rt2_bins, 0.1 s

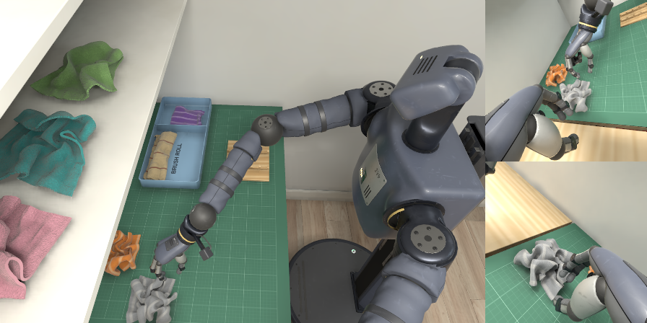R 653 175 849, 4 21 -98, 92 37 12, 30, tips 15 24 124, 24 69 126, 6 69 125, -10 40 66, -21 39 59. L 605 394 928, -3 -19 -98, -55 82 -14, 29, tips 15 -25 124, 23 -69 125, 7 -70 125, -10 -40 66, -22 -39 59. Base. Camera 427 546 1840, 3 -63 -78, -100 -5 0

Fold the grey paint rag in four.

0 128 131 122 127 129 125 176 128 128 128 128 128 128 128 128 128 128 128 128 128 128 128 128 129 128 128 128 128 176 128 128 128 128 128 128 128 128 128 128 128 128 128 128 128 128 128 128
